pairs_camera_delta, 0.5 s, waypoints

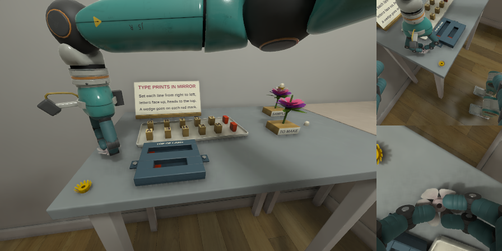R -180 56 319, -1 91 42, -64 -33 70, 6, tips 0 -13 129, 12 12 131, -12 9 129. L -299 -65 62, 57 40 71, 58 42 -70, 126, tips 0 75 145, 12 -74 147, -12 -74 147. Base. Head -17 26. Camera 209, 0 -90 -44

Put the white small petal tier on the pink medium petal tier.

R: position x=+61 y=-80 z=-22 rotation rx=+0.2 ry=+12.6 rz=+5.7 grip=-6 thumb thumb_x=+0 thumb_y=+2 thumb_z=-1 index index_x=+0 index_y=-3 index_z=-1 middle middle_x=+0 middle_y=+0 middle_z=+0 | L: position x=+0 y=+0 z=+0
